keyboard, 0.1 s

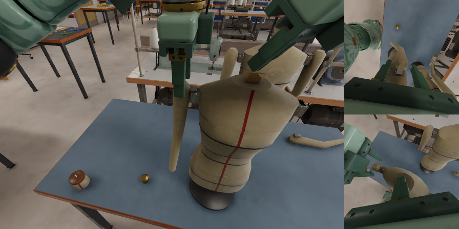R 140 98 241, -24 85 47, 89 0 45, 0. L 21 149 268, 5 100 6, 23 -7 97, 54. Base. Head -2 41. Camera 558, 0 66 75, 100 0 0

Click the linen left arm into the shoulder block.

R> d1 r7 s2 z38 L> a1 r13 s1
